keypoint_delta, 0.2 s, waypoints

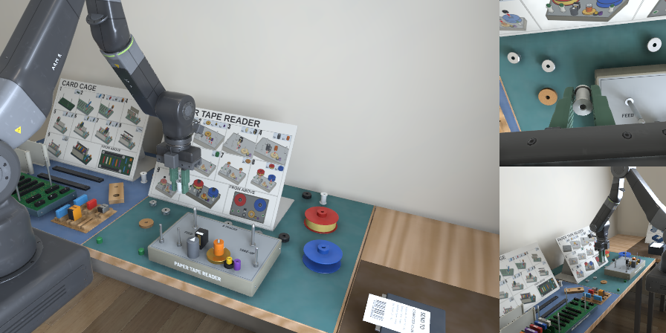R -170 533 966, 0 100 0, 91 0 -42, 21. Base. Camera 1389, 2 43 90, 100 -4 0

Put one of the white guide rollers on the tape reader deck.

R492485445519501490481501507 B500500500
